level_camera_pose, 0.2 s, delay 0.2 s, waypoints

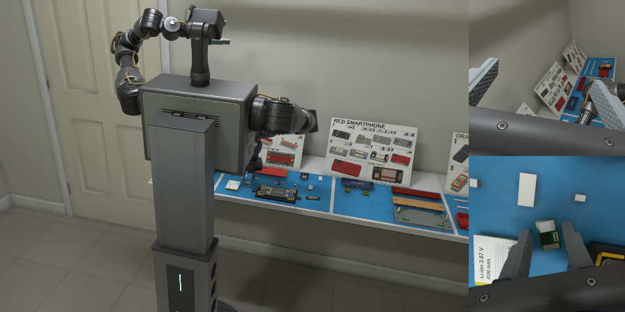R 98 1003 1655, -3 97 24, 100 0 10, 35. L -29 298 1600, 98 7 20, 15 42 -89, 110. Base. Camera 1033, 1 47 88, 100 -3 0
R525751664497597524600500510035 L493574650598507520515542411110 B500500500

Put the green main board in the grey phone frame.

R525751664497597524600501509035 L493575650 B500500501
